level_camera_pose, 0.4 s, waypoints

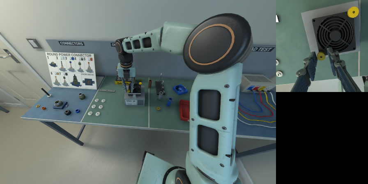R -64 440 448, -1 100 -1, 100 1 5, 29. Camera 589, 0 72 69, 100 0 0
R484610362499600499600501505029

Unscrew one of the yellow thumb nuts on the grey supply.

R484610362499600500569501428029
